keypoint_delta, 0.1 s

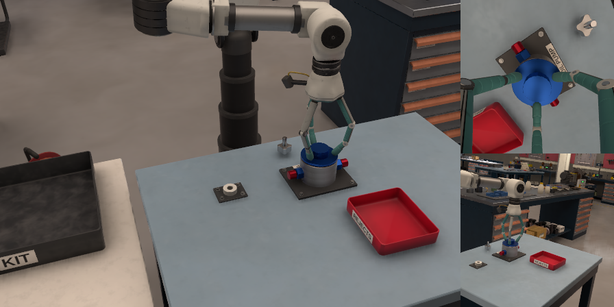R 190 641 949, 0 100 0, 70 0 71, 55, tips 0 -34 200, 29 17 199, -30 17 199. Camera 730, -2 56 83, 100 4 0

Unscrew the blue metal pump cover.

R500500500474500540526500460t500500500i500500500m500500500
